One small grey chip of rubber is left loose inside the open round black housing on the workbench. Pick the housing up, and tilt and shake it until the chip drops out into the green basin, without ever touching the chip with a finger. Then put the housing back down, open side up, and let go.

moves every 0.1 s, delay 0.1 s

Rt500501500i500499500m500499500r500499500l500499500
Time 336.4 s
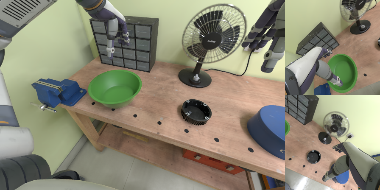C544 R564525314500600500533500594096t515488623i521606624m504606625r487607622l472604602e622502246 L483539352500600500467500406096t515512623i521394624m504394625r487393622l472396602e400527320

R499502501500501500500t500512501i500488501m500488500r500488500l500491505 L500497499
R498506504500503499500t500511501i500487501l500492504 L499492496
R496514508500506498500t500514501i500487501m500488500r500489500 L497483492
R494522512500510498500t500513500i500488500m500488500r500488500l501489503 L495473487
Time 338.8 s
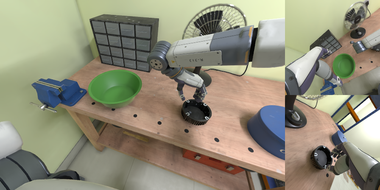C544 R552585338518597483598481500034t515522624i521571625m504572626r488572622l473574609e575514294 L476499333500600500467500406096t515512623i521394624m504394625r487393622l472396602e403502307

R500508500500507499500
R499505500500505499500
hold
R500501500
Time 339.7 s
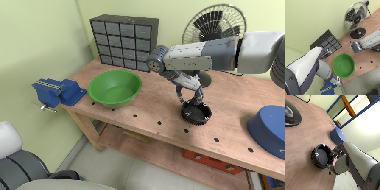C544 R552588339518596480597479490034t515522624i521571625m504572626r488572622l473574609e574520297 L476499333500600500467500406096t515512623i521394624m504394625r487393622l472396602e403502307

R501519508e500518506
R501527506e503526508
R501529503e504526507
R501525501e503520505
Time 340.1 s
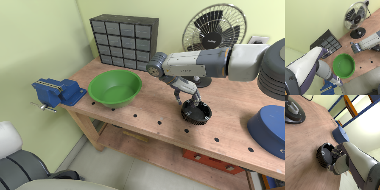C544 R552597341518596480597479491034t515522624i521571625m504572626r488572622l473574609e573526299 L476499333500600500467500406096t515512623i521394624m504394625r487393622l472396602e403502307

R500520500e503518504
R499515500e502515503
R500511500
R500507500
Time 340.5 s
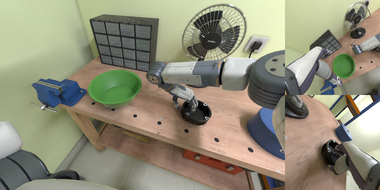C544 R552605342519596480597479491034t515522624i521571625m504572626r488572622l473574609e574535301 L476499333500600500467500406096t515512623i521394624m504394625r487393622l472396602e403502307

hold
hold
hold
Rt500504500i500496500m500494499r500495500l500495500
hold
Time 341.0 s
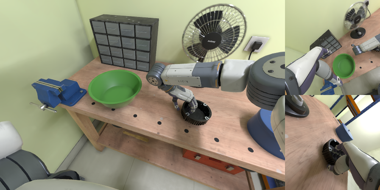C544 R552606342518596480597479490034t515522624i521571625m504571626r488571622l473573609e574536302 L476499333500600500467500406096t515512623i521394624m504394625r487393622l472396602e403502307

Rt500504500i500495500m500495500r500494500
Rt500503500i500495500m500496500r500494500l500495500
Rt500503500i500495500m500496500r500494500l500495500
Rt500503500i500495500m500495500r500494500l500495500
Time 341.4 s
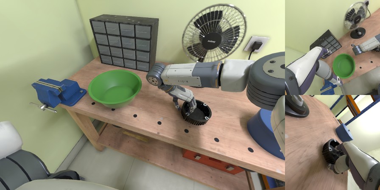C544 R552606342518596480597479491024t515526624i521565625m504565625r488565622l473568609e574536302 L476499333500600500467500406096t515512623i521394624m504394625r487393622l472396602e403502307

Rt500504500i500495500m500496500r500494500l500500499
Rt500504500i500495500m500495500r500494500l500501500
Rt500504500i500495500m500495500r500494500
Rt500504500i500495500m500495500r500494500
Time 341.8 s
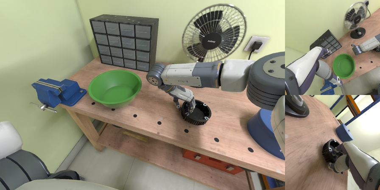C544 R552606342518596480597479491012t515531624i521558625m504559625r488556622l473566609e574536302 L476499333500600500467500406096t515512623i521394624m504394625r487393622l472396602e403502307

Rt500504500i500495500m500495500
Rt500499500i500500499m500495500
Rt500501500i500498499m499500500r500498499
Rt501513496i499492497m500499499r500497499l500499500
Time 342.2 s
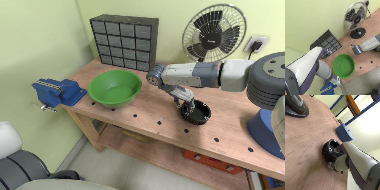C544 R552606342518596480597479491007t515532625i521556626m504553625r487553622l472566609e574536302 L476499333500600500467500406096t515512623i521394624m504394625r487393622l472396602e403502307

Rt502526490i499486495m500496497r501496498l500498500
Rt503533485i499482492m501493496r501495498
R500499500t503531486r501494497l501497499
R500496500i498482492
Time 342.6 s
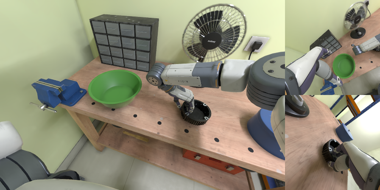C544 R552606342518596480597479491003t517535624i523555625m504551624r488552622l472565610e574536302 L476499333500600500467500406096t515512623i521394624m504394625r487393622l472396602e403502307

R500490500t501530486
R500483500t500531486m500496498l500499500e499486497
R500478500e497480496
R500473500e496477495
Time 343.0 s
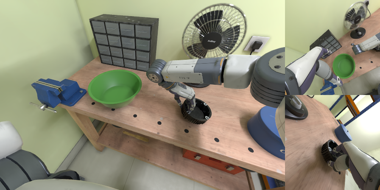C544 R552602342518596480597480490003t518535624i524555626m504551624r487553622l473563609e574533301 L476499333500600500467500406096t515512623i521394624m504394625r487393622l472396602e403502306

R500474500t499529486i495481491r502492496l500499500e496478494
R500479500e496483495
R500487500e497490497
R500494500e498495499
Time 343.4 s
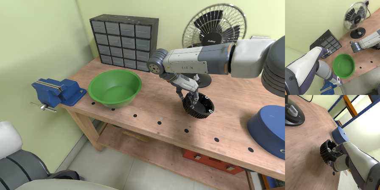C544 R552592342518596480597480490003t519535624i527553625m504551624r488555623l472562609e573524299 L476498333500600500467500406096t515512623i521394624m504394625r487393622l472396602e403502307

hold
hold
hold
R496495501500500501500
R491490502501500503500
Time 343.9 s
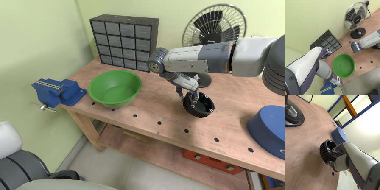C544 R552591342518596480597480490003t519534624i528552625m504551624r488555623l473562609e573523298 L476499333500600500467500406096t515512623i521394624m504394625r487393622l472396602e403502307

R483481505501500507500
R475474508501500511500t498531486i492482491r501490495l500499500
R469468510502500514500
R465465511502499516500
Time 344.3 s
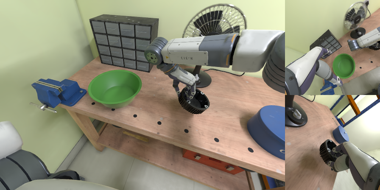C544 R547586343510598481599488490003t519534624i527552625m504551624r488555623l473562609e571521298 L476499333500600500467500406096t515512623i521394624m504394625r487393622l472396602e403502307

R464463512502499517500t499529487i498482492m501494497r501492496l500499500
R464463512503500517500
R464464511503500518500
R464465512502499519500
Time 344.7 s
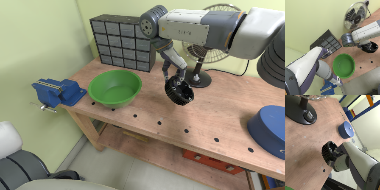C544 R529569349483597485598515491002t516537623i519555626m505551624r488553622l472561609e566517297 L476499333500600500467500406096t515512623i521394624m504394625r487393622l472396602e403502307

R466467512502499518500
R468470511502499518500
R468472511502499519500
R470475511502500519500
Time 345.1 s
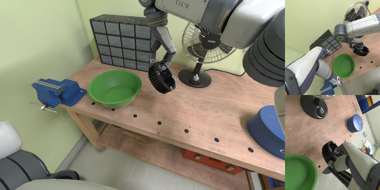C544 R513555354457589487590542493001t516537623i519555626m505551624r488553622l472561609e559515297 L476499333500600500467500406096t515512623i521394624m504394625r487393622l472396602e403502306

R471477511503500519500
R473481510503500518500
R475485509502500518500
R477487509502499519500t499527487m500495497r500494497l500499500
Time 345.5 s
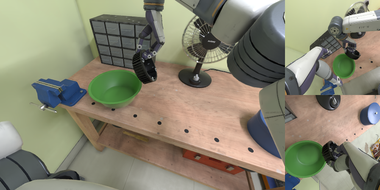C544 R499545359434575490575566496001t516537623i519555626m505551624r488553622l472561609e552516297 L476499333500600500467500406096t515512623i521394624m504394625r487393622l472396602e403502307

R478491509502499519500
R480494509502500519500e507505502
R481497508502500519500e513506503
R483499507502499519500e516511505
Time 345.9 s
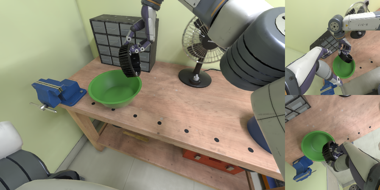C544 R489540363416554491554584498001t516537623i519556626m505551624r488553621l472560609e552518298 L476499333500600500467500406096t515512623i521394624m504394625r487393622l472396602e403502306

R485500507502499519500e518516506
R487501507501500519500e519516504
R488502506501500519500e520515503
R489504505502499519500e519517504
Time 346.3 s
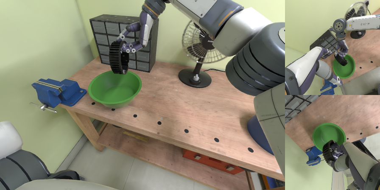C544 R481539366405529492529596501001t516537623i519555626m505551624r487553621l472560609e559524300 L476499333500600500467500406096t515512623i521394624m504394625r487393622l472396602e403502306

R491504504502499519500e519518504
R493504504501500519500e518521504
R495505504501500519500e517523503
R497506504502499519500e516522501
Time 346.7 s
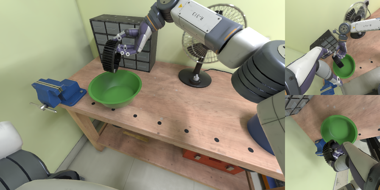C544 R477540368400501491501600503001t516537623i519555626m505551623r488553621l472560609e567532302 L476499333500600500467500406096t515512623i521394624m504394625r487393622l472396602e403502307

R498506503502499519500e514523501
R499506501501499519500e513525501
R501507501501499519500e511527501
R503508501501500519500t499526488i501480491l500499500e510527501
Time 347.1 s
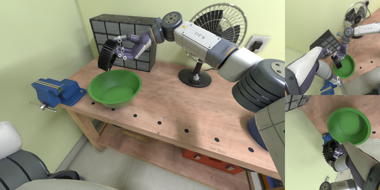C544 R476541370403477490477597506001t516537623i519555626m505551623r488553621l472560609e573541303 L476498333500600500467500406096t515512623i521394624m504394625r487393622l472396602e403502306

R504508500501500519500e508530500
R505508500501499519500e504529499
R504509499501499519500e501528499
R503508500501500519500e498525499
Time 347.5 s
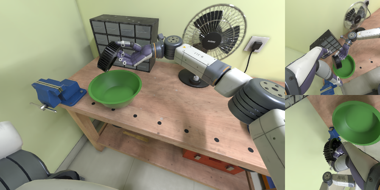C544 R478544370415448489447585507001t516537623i517555625m505551623r488552621l472558609e576554303 L476499333500600500467500406096t515512623i521394624m504394625r487393622l472396602e403502307

R502509499501499519500e492528499
R502509499501499519500e488528499
R501509500501499519500e485524498
R501509500501500517500t498527488i503480491r501496498l501500500e484521499
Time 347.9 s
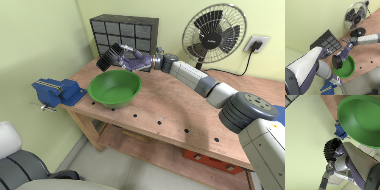C544 R480547370433427487426567507001t516537623i517555625m505551623r488552621l472558609e574565302 L476499333500600500467500406096t515512623i521394624m504394625r487393622l472396602e403502307

R500506499501500513500e486516499
R500503499501500509500e489509500
R500501499500500505500
R500500500i501481491m500496498r500497499
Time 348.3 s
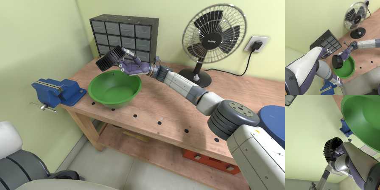C544 R481550370448416485415551508001t516536624i518554625m505551623r488552621l472558609e568572302 L476499333500600500467500406096t515512623i521394624m504394625r487393622l472396602e403502306

hold
Rt497528487i500482492
Rt497530486i498487494l499500500
R500499499500500501500i497489495
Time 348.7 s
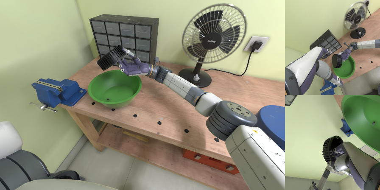C544 R481550370449415486414550508002t516534624i523552625m505551623r488553622l473558609e567572301 L476499333500600500467500406096t515512623i521394624m504394625r487393622l472396602e403502306

hold
R498488500
R494468500i498486494m500496498l501499500
R496478499
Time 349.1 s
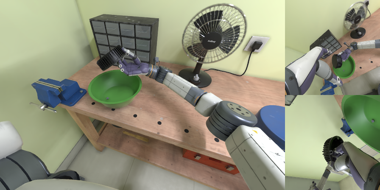C544 R481549370450415486414550508002t516535624i522553625m505551623r488553622l472558609e567572302 L476499333500600500467500406096t515512623i521394624m504394625r487393622l472396602e403502306

R503519498
R505525500i499484493r501495498
R498485502
R495475500e500484504
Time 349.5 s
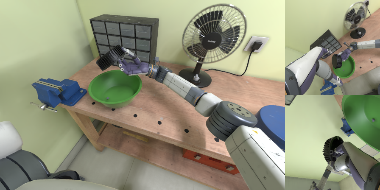C544 R481550370450415486414550508002t516535624i522554625m504551623r488553622l473557609e568573301 L476498333500600500467500406096t515512623i521394624m504394625r487393622l472396602e403502307

R501514497i496487494
R504523498i496488495
R499485501
R494460501i499485493
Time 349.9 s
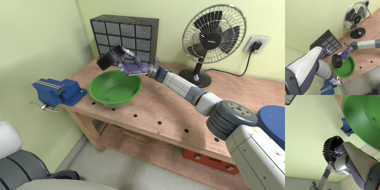C544 R481550370450415486414550508003t516535624i521553625m504552624r488553622l473556608e568572302 L476499333500600500467500406096t515512623i521394624m504394625r487393622l472396602e403502307

R495475498
R498493498
hold
R501500502
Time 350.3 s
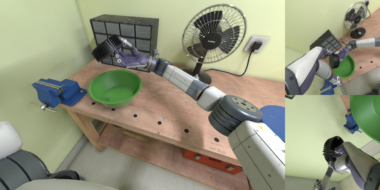C544 R479539370450415486414550508002t516535624i521554625m504551623r488553622l473557608e568567303 L476499333500600500467500406096t515512623i521394624m504394625r487393622l472396602e403502307

hold
hold
hold
hold
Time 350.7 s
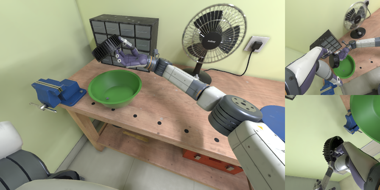C544 R479540370450415486414550508002t516535624i521554625m504551623r488553622l473557608e568567303 L476499333500600500467500406096t515512623i521394624m504394625r487393622l472396602e403502306

R500499499
hold
hold
R500498499500500498500
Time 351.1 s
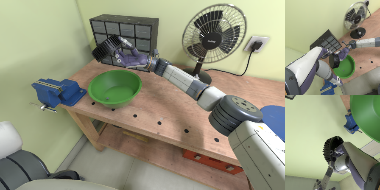C544 R479540370450415486414550508002t516535624i521554625m504551623r488553622l473557608e568567302 L476499333500600500467500406096t515512623i521394624m504394625r487393622l472396602e403502306

R500496500500500496500
R500494500500500492500
R499492499500500488500
R498490499500500484500
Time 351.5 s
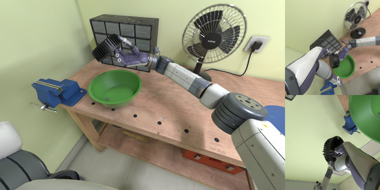C544 R479539370444419486417556508002t516535624i521554625m504551623r488553622l473557608e570564303 L476499333500600500467500406096t515512623i521394624m504394625r487393622l472396602e403502306

R498489499500500482500
R497489500499500481500
R496490500499500482500
R496491500499500482500
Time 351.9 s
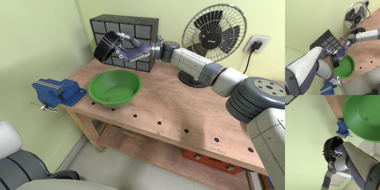C544 R477536370427433486432573508002t516535624i521554625m504551623r488553622l473557609e574550303 L476499333500600500467500406096t515512623i521394624m504394625r487393622l472396602e403502307

R495492499499500481500
R496492499499500481500
R497492499500500481500e488473495
R499493498499500481500e487478496
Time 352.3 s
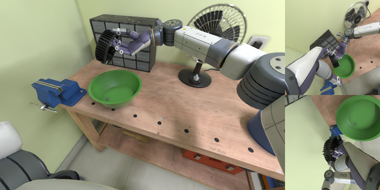C544 R475533370410459487458590507002t516536624i521554625m504551623r488553622l473557609e571535302 L476499333500600500467500406096t515512623i521394624m504394625r487393622l472396602e403502306

R501494498499500481500e486480495
R504496497499500482500e486481496
R506496496499500482500e485483496
R508497495498500482500e485485496
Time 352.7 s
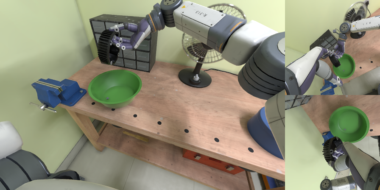C544 R475532369402486487485599506002t516536624i521554625m504551623r488553622l473557609e565525300 L476499333500600500467500406096t515512623i521394624m504394625r487393622l472396602e403502306

R510497494498500481500e483484495
R512499493498500481500e483484496
R514500493499500481500e485487496
R516501493499500481500e485490496
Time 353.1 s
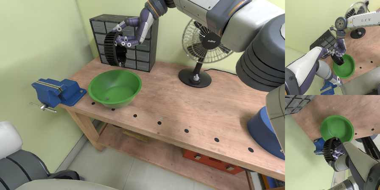C544 R479532366402513488513599503002t515536624i521554625m504551624r488554622l473557609e559519298 L476499333500600500467500406096t515512623i521394624m504394625r487393622l472396602e403502306

R518502492498500481500e485490495
R520505491497500481500e489491496
R522508491498500482500e497494498
R525512490498499481500e502494497
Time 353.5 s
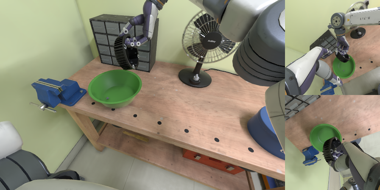C544 R487535363409540487540592500002t515536624i521554625m504552624r488554622l473557609e554514296 L476499333500600500467500406096t515512623i521394624m504394625r487393622l472396602e403502306

R528515489497499481500e506493497
R529518489497500481500e511495498
R530522488498500481500e516499500
R532525488497500481500e518503501
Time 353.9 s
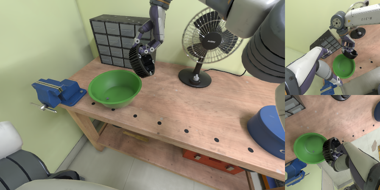C544 R499542359424563485564577497002t515537624i521554625m504552624r488555622l473557609e557512295 L476499333500600500467500406096t515512623i521394624m504394625r487393622l472396602e403502307

R534527488497500481500e519502500
R536530488497500481500e520504501
R537532486497500481500e521507502
R537534487497500481500e520508501
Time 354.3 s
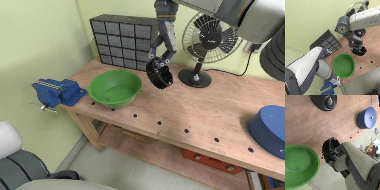C544 R514555354444581482582556495002t515537624i521554625m504552624r488555623l473557609e566513295 L476499333500600500467500406096t515512623i521394624m504394625r487393622l472396602e403502306

R537534487497500482500e519513504
R536534488497500483500t499527487m500495498r501492496e518513502
R536535488497500483500e513505499
R536536488497501483500e506495496
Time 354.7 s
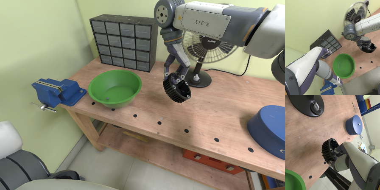C544 R531570348466592479594533493001t515537623i521555625m504553624r488556623l473557609e575518296 L476498333500600500467500406096t515512623i521394624m504394625r487393622l472396602e403502306

R534537488498501484500t498525489e503496498
R529537490498500486500
R525537492498500489500
R517531495499500492500
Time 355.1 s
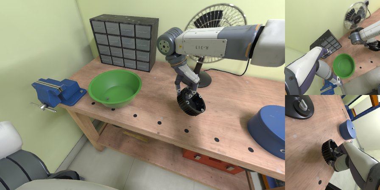C544 R547587343488596476599510491001t515538623i521556626m504553625r488556623l473557609e578518295 L476498333500600500467500406096t515512623i521394624m504394625r487393622l472396602e403502307

R510526497499500495500
R504521498499500497500
R501518499
R500516500500500499500
